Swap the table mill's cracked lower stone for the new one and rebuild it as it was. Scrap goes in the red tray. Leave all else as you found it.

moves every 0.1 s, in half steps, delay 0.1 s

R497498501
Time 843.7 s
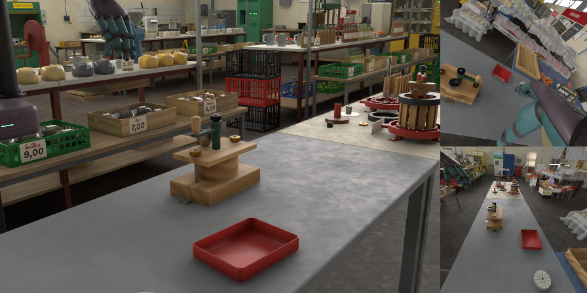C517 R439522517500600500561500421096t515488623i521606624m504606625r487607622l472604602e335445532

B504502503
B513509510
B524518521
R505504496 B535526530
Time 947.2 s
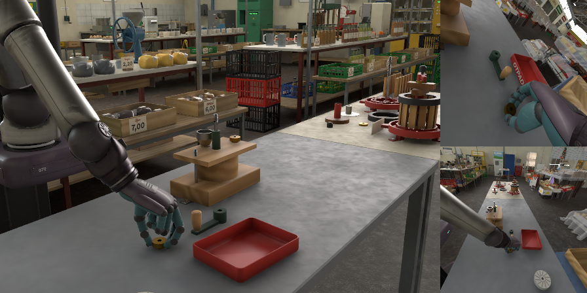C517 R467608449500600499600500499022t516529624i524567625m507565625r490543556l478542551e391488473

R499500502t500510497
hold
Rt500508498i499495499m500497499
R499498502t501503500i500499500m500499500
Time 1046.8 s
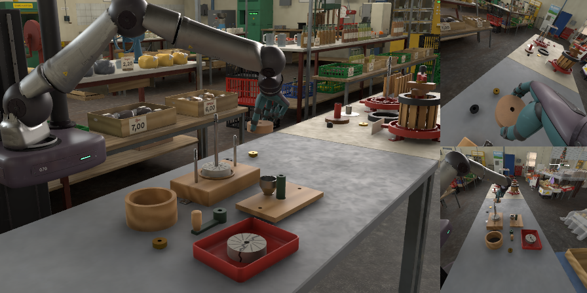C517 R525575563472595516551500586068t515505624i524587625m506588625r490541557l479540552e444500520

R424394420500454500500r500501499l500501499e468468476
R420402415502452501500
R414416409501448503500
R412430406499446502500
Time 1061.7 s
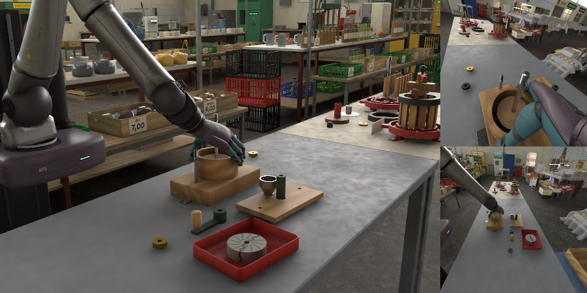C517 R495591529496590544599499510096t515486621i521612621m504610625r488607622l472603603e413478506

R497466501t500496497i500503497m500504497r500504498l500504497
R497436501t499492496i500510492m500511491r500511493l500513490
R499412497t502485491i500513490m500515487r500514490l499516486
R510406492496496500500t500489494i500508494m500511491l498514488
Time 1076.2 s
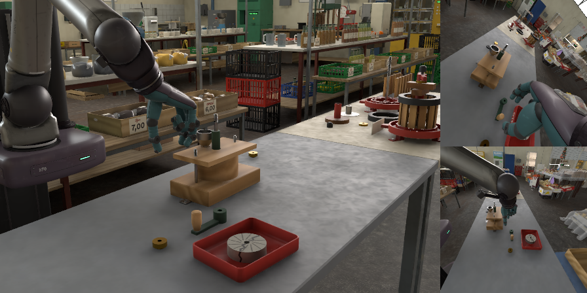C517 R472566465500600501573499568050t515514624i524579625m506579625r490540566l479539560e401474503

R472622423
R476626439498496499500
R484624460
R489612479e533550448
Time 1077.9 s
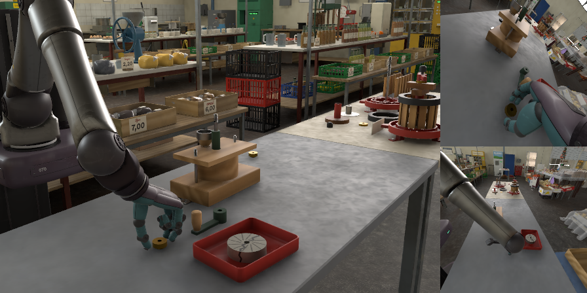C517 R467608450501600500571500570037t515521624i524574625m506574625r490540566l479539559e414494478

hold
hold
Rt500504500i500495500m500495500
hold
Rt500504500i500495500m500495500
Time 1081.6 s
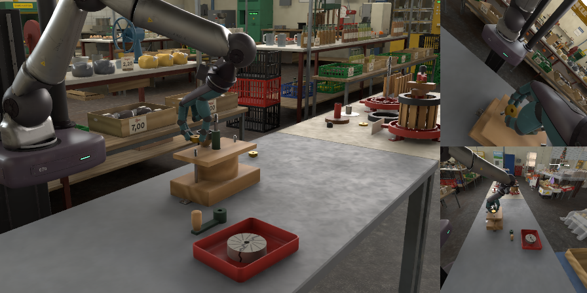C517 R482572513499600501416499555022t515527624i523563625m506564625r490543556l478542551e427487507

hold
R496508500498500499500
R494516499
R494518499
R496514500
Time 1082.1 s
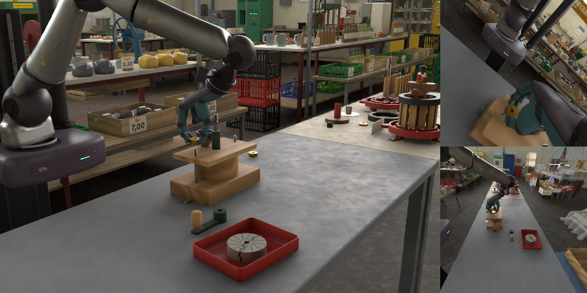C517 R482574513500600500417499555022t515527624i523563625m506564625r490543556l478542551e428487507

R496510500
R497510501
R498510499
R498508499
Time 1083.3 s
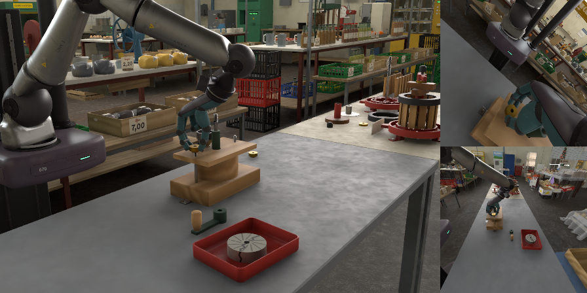C517 R482578513500600500412500548021t515527624i524563625m506564625r490543556l478542551e429488506

R499504502500432500500i498486496m500487495
R497504501500452500500i498486495
R497506501
R497506501
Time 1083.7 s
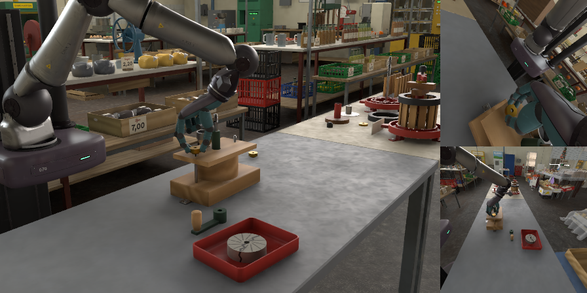C517 R482579513500600500401500514020t515528624i524563625m506563625r490543556l478542551e431489509

R497504501498502499500
R497502501500522500500
R497502501500548500500e499500495
R497502501500586500500
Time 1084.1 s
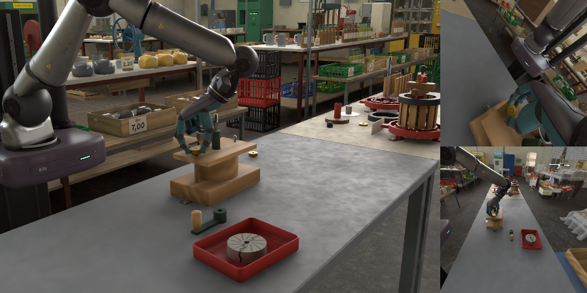C517 R482580513499600500402500519020t515528624i524562625m506563625r490544556l478542551e432490509

R496502502500616500500
R496502502500634500500
R496502502500642500500
R498502503500644500500e431456499
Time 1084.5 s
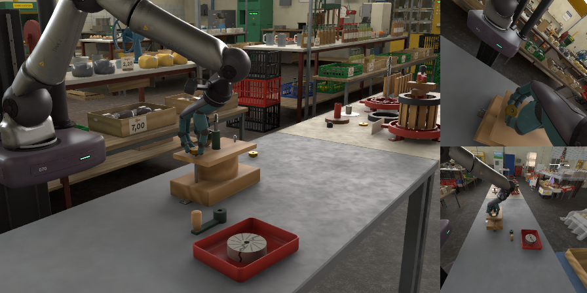C517 R482580513499600499436500576020t515527624i524562625m506563625r490544556l478542551e428487505

R498502503503644499500
R498502503503644499500
R499500502501644498500
R499502502500644500500
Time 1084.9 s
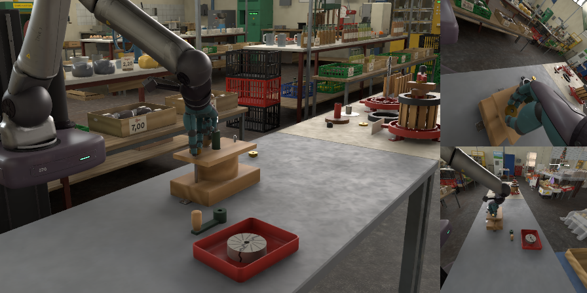C517 R482580514500600500516500599020t515527624i524562625m506563625r490544556l478542551e415479506

R499502502500644500500t503528490
R499502502501644498500
R499502502501638498500
R497502501501610498500
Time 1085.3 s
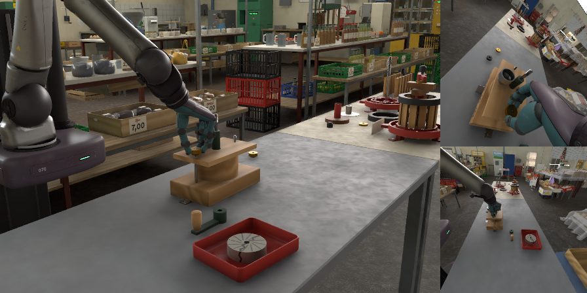C517 R482580514500600500586500552020t514527624i524561625m506563625r490544556l478542551e399471516

R497502501501578498500
R497502501501556498500
R497502501500546500500
R497502501500544500500
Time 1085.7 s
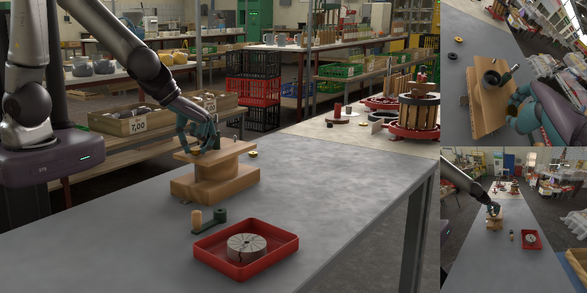C517 R482580514500600500600500506020t513528624i524562625m506564625r490544556l478542551e392469523

R497502501500544500500
R497502501500544500500
R497502501501542498500t506527490
R497502501501540498500e509504559
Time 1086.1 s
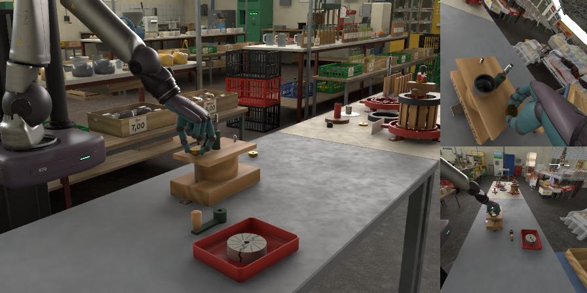C517 R483580514500600500598500481020t513528624i524562625m506564625r490544556l478542551e392468530

R497502501500540500500
R497502501500540500500e511510567
R499502502500542500500
R498502499500542500500e512516565
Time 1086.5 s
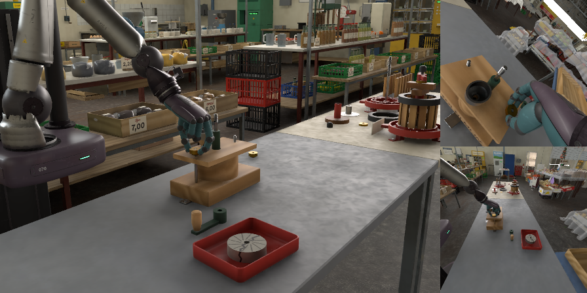C517 R483580513500600500591500458020t514528624i524562625m505564625r490544556l478542551e393469541

R498502499500548500500
R498502499500576500500
R498502499500606500500
R498502499498630499500
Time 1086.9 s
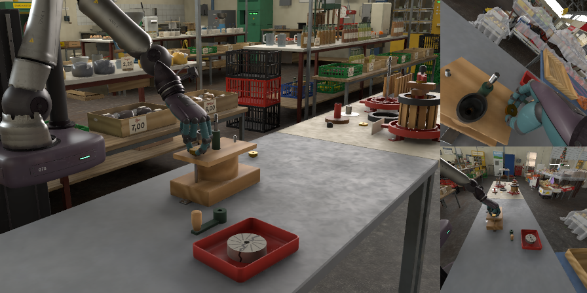C517 R483580513500600500571500429020t515528624i524562625m505564625r490544556l478542551e396473555

R498502499499640497500
R498502499499642497500
R498502499501642498500
R498502499500642500500
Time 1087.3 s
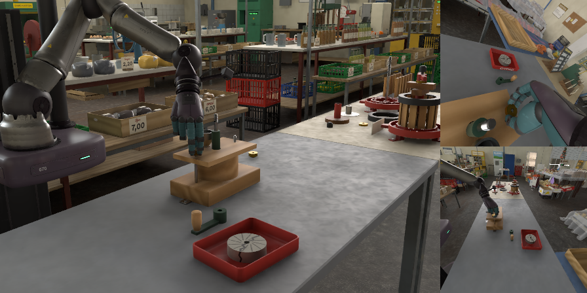C517 R483580513501600499495499400020t515528624i524563625m505564625r490544556l478542551e407491580

R497502498502644501500i497485495
R496502500502644501500
R496502500502644501500
R496502500502642501500
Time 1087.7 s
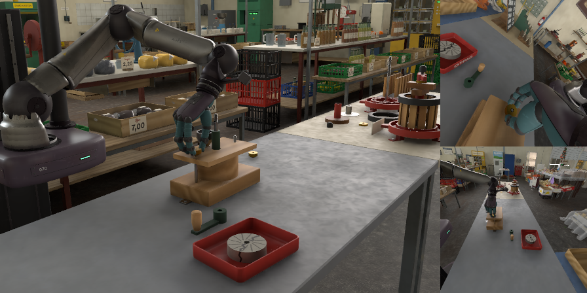C517 R482580513500600499428499431020t516528624i524563625m505564625r490544556l478542551e428506580

R496502500502638501500
R496502500502616501500
R496502500503590499500e538520455
R497502501501554498500
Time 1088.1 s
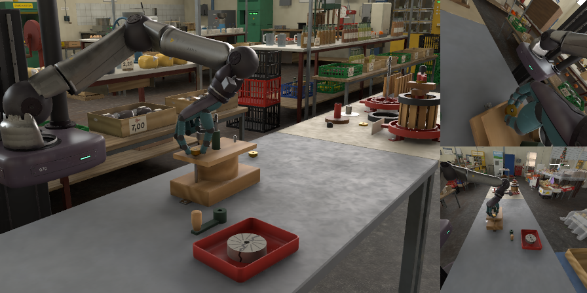C517 R482580513499600499401499511020t516528624i524562625m505563625r490544556l478542551e442513568

hold
hold
hold
R497502501500502500500
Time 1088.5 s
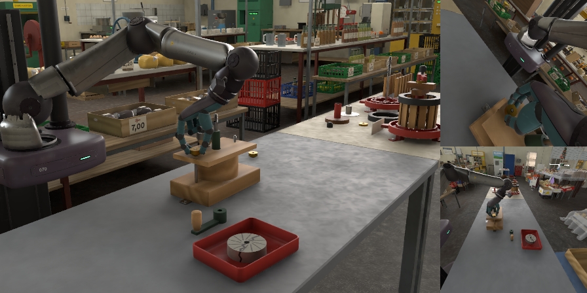C517 R482580513499600499404499528020t516528624i524562625m505563625r490544556l478542551e445515565

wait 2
R496500500t501521493i498489496m500491497
R496500500501496498500t500507498i499496499m500497499
R497500501500476500500t500499500i500501500m500501500
R497500501500452500500t500497500i500503500m500503500
R497500501500416500500t500496500i500505500m500505500
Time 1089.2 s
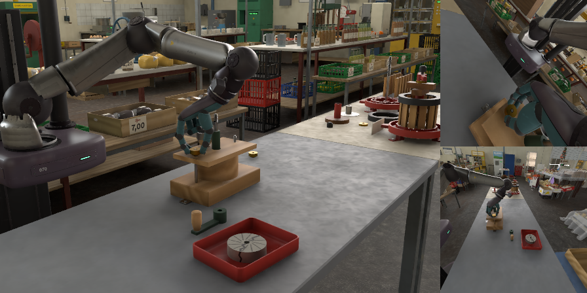C517 R482580513499600500404499526022t516526624i524563625m505563625r490544556l478542551e444515566

R498500499501386498500t499493500i500511500m500510500r500498503l501498502
R497498501501368498500i500508500m501508500r500499503l500499503e422466572
R497496501498360499500t499498500m501504500r500498506l501498506
R498496499498360499500r500499503
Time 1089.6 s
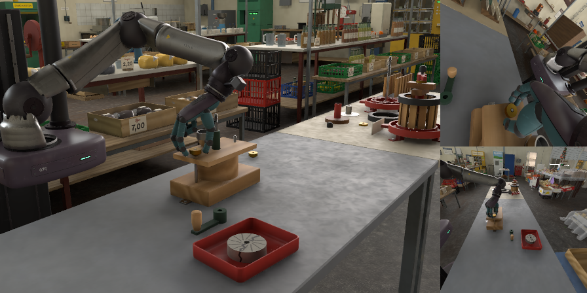C517 R482581513500600500403500474036t516520624i524571625m505571625r490542558l478541552e436510575

R498496499498358499500i499500500l500500502
R498496499498358499500r500500502l500500502
R497498501498358499500
R499498502498360499500r500500502
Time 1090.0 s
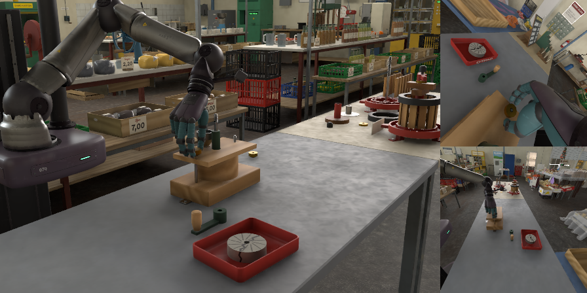C517 R482580513500600501467501406039t515520624i524573625m506573625r490541562l478540557e416498582

R499500502498360499500r500500502l501500501
R497500501498362499500
R497500501501368498500l500500501
R498498499501396498500r500499501
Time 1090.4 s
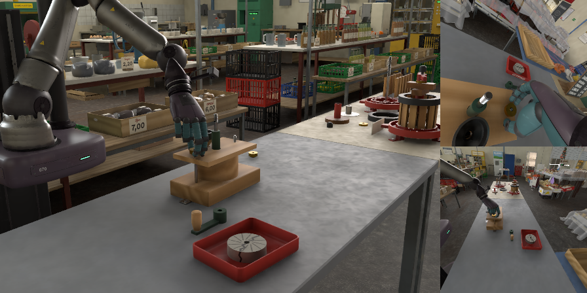C517 R482580513499600500550501413039t515520624i523573625m506573625r490541565l479539559e399481569

R500496500500430496500
R500496500500456496500
R499498502501466498500
R497498498501468498500
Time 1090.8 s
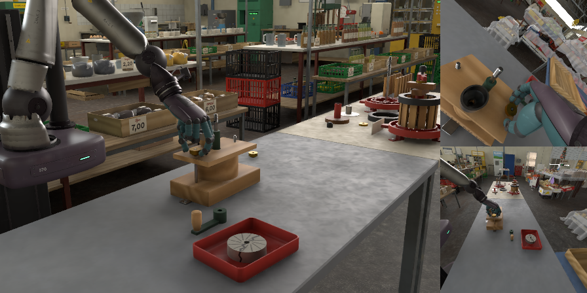C517 R482580513500600500586500449039t515520624i523573625m506573625r490540566l478539560e394471547

R497496498501468498500
R498496499501468498500
R498498499500468500500
R498498499500468500500
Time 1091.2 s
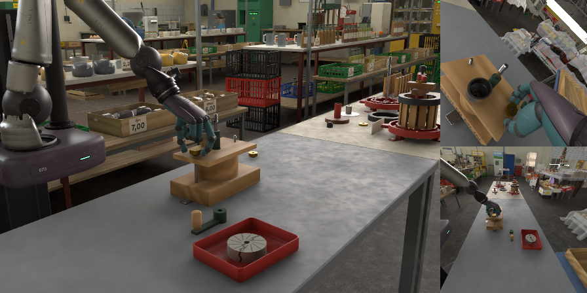C517 R482580513500600500594500467039t515520624i523573625m506573625r490540566l478539560e392469536

R498498499500468500500
R498496499501468498500
R498498499500466500500
R498498499500466500500
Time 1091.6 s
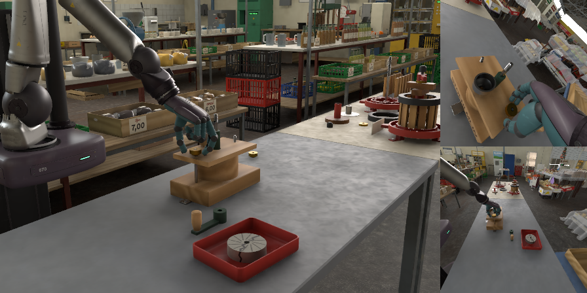C517 R482580513500600500599500486039t515520624i523573625m506573625r490540566l478539560e391468527

R497498501500466500500
R497498501501466498500
R498498499501466498500
R498498499501464498500
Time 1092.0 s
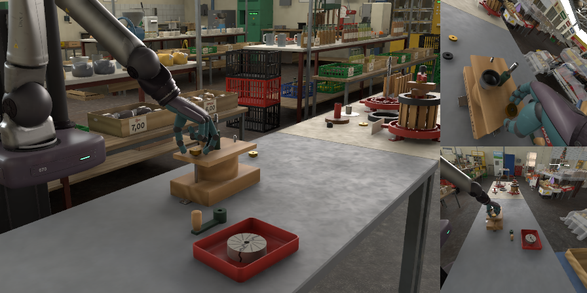C517 R482580513500600500600500507039t515520624i523573625m506573625r490540566l478539560e391469520

R498498499500442500500
R497498501500412500500
R498498499500386500500
R498498499501372498500
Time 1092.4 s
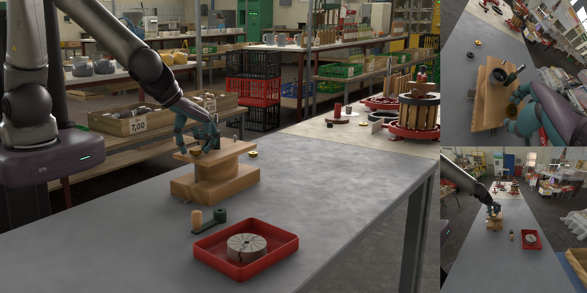C517 R482580514499600500592501540039t515520624i523573625m506573625r490540566l478539560e393470513

R497498498501364498500
R497500498500360500500e585554427
R497500498500358500500
R497502498499358502500
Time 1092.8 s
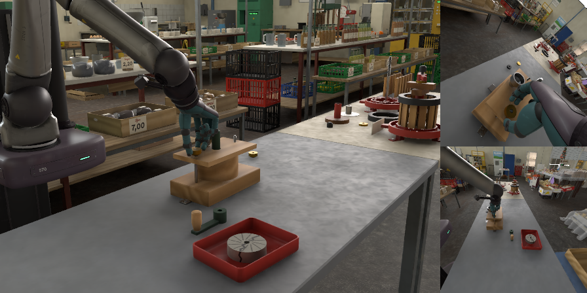C517 R482580514501600500535500594039t515520624i523573625m506573625r490540566l478539560e405477498

R497502498499360502500
R497500498497360501500
R498500499497360501500
R498500499497358501500e572540527
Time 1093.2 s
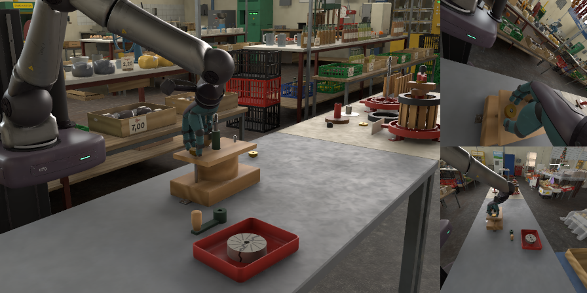C517 R482580513501600501452500587038t515520624i523573625m506573625r490540566l478539560e420488492

R500500500497372501500
R499498502497396501500
R497498501497430501500
hold
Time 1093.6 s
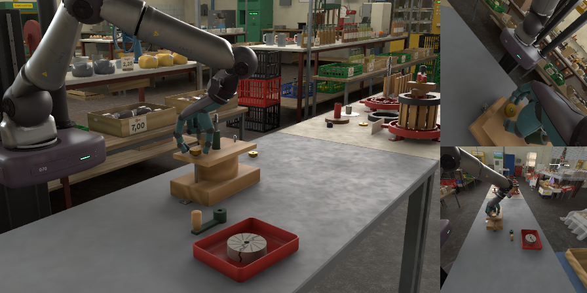C517 R482580513501600501404500528038t515520624i523573625m506573625r490540566l478539560e430493496

R498500499
hold
hold
hold
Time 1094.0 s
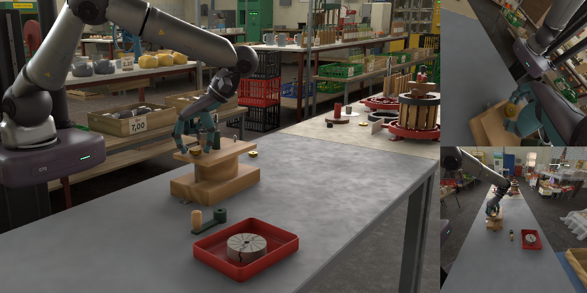C517 R482580513500600500401500513038t515520624i523573625m506573625r490540566l478539560e431494497

Rt500504500i500495500m500496500
hold
Ri500495500m500496500
Rt499503500i500495500m500496500
Rt499503500i500495500m500496500
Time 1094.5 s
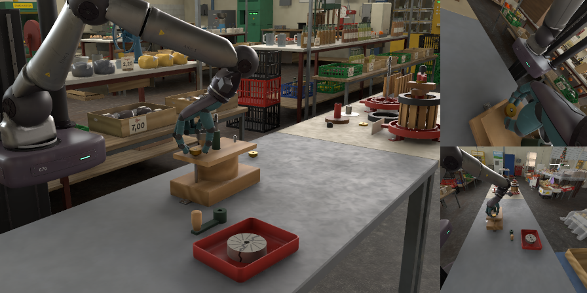C517 R482580513500600500401500513031t516523624i523569625m506570625r490540566l478539560e431494497

Rt500503500i500495500m500496500
Rt500503500i500501500m500496500
Rt500499500i500499499m500500501
Rt501509498i499493498m500496498r500500499l501500499
Rt502518495i499488497m500492496r500500497l501500497
R497498501500510500500t502519495m500491496
